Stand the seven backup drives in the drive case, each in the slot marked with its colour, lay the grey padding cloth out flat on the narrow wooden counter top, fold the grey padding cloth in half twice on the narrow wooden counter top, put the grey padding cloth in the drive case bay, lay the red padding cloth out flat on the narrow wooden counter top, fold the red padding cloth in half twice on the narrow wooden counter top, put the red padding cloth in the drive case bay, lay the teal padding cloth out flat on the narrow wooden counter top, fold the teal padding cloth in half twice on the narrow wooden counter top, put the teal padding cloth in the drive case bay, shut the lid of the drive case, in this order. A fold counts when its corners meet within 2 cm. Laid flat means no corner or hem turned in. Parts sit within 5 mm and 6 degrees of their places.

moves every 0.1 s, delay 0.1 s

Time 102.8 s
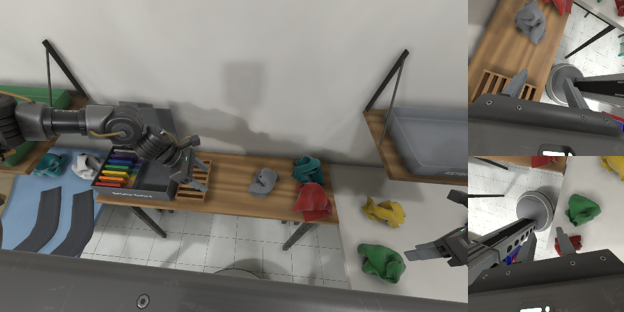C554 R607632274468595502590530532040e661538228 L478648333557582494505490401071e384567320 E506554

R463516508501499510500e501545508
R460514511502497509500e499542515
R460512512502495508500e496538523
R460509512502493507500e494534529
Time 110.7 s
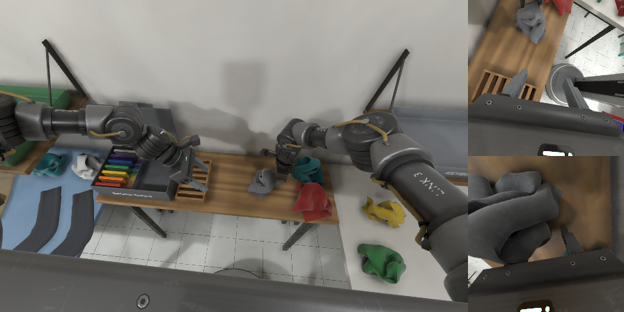C554 R549693358500600500527500596057e575582320 L478648333557582494505490401071e384567320 E506554

R498501500
hold
hold
R499502500500500500492
hold
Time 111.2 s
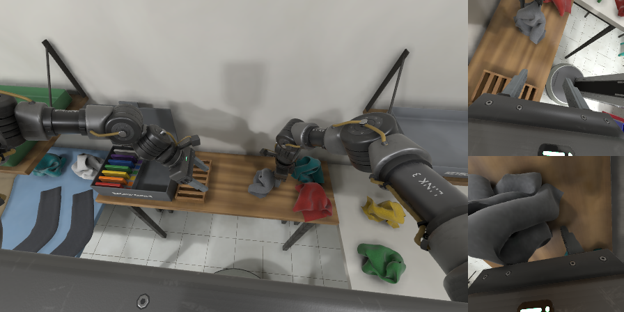C554 R549693358500600500527500596057e574582320 L478648333557582494505490401071e384567321 E506554

hold
hold
hold
R500502500500500500493
hold
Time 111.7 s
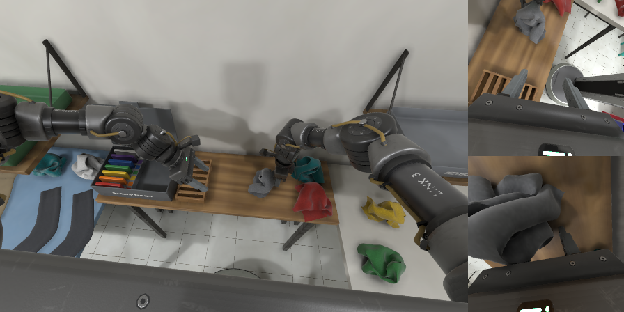C554 R549693358500600500527500596049e574582320 L478648333557582494505490401071e384567321 E506554

hold
R500502500500500500493
hold
hold
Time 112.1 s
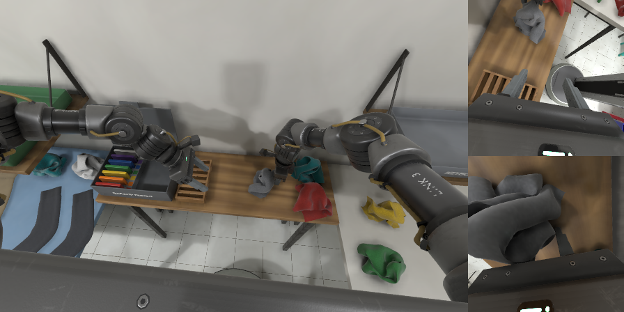C554 R548693358500600500527500596035e574582320 L478648333557582494505490401071e384567321 E506554

hold
R501502500500500500493
hold
hold
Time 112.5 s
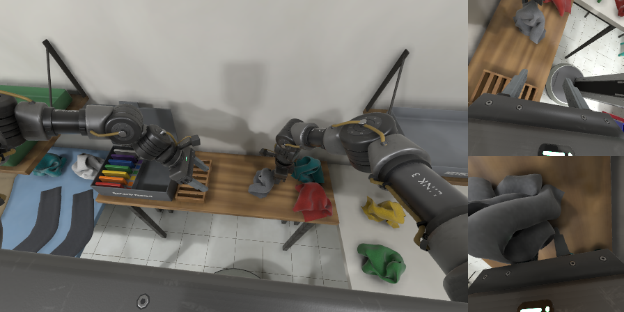C554 R549693359500600500527500596027e574582320 L478648333557582494505490401071e384567321 E506554

hold
R501502500500500500493
hold
hold
hold
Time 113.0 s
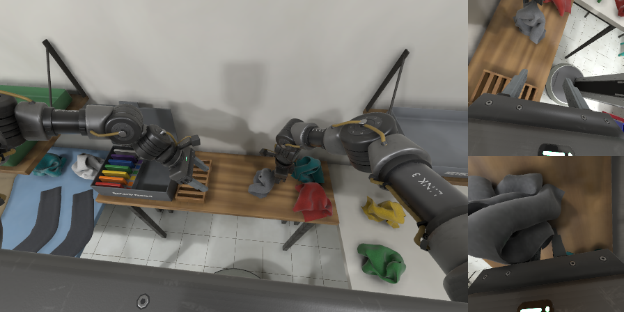C554 R549693358500600500527500596020e574582320 L478648333557582494505490401071e384567321 E506554

R500502501500500500493
hold
hold
R500502500500500500495
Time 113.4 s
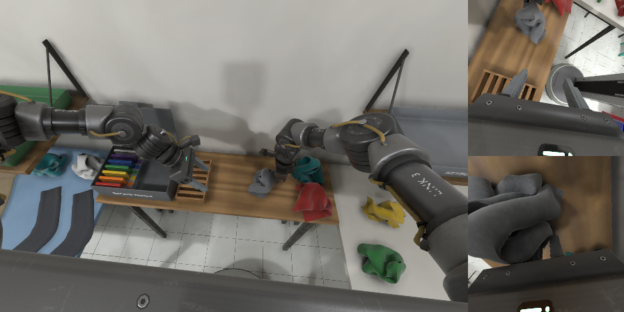C554 R549693359500600500527500596014e574582320 L478648333557582494505490401071e384567321 E506554

hold
hold
R500502500500500500494
R500502500500500500494
